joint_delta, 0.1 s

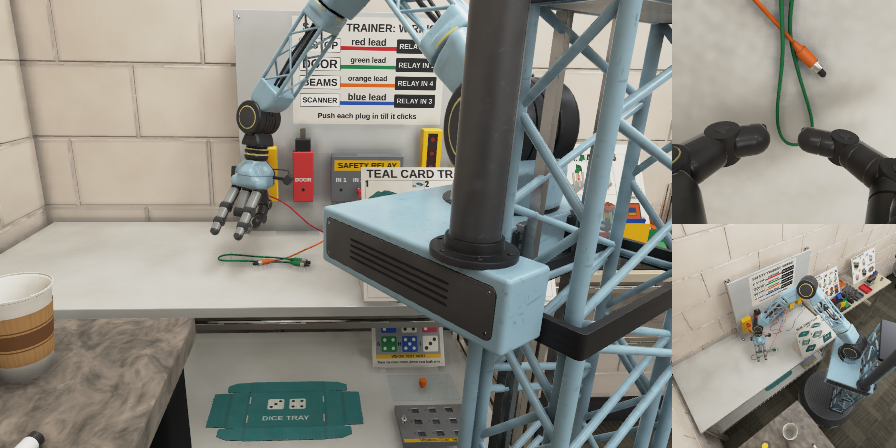R joints 16 49 27 101 -23 36 -105, 735 73 84, -1 12 -99, -58 81 10, 22, tips 0 -24 158, 30 123 159, 0 22 160, -30 125 156. Torso joints 581. Camera -358 591 474, 77 -56 -30, -58 -81 1

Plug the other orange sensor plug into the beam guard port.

R496504496501497493503501t500500500i500503498m500500500r500500500
